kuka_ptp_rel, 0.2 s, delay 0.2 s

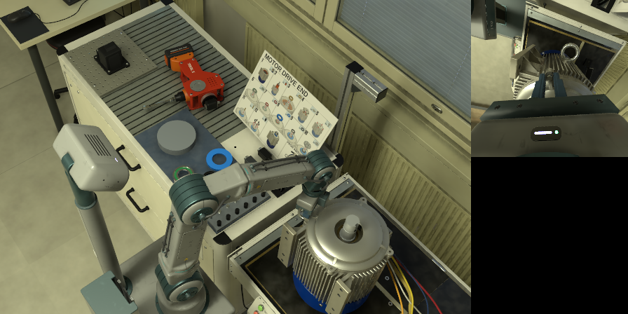R joints 12 4 -2 104 0 73 -125, 454 -102 354, 0 -1 -100, 93 36 -1, 16. Torso joints 597. Base. Camera -273 -620 1798, 38 45 -81, 78 -63 2

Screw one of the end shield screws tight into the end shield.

PTP_REL {A1 -0.78, A2 0.07, A3 -0.87, A4 -0.09, A5 0.15, A6 0.10, A7 23.38}
GRIP(0.0)
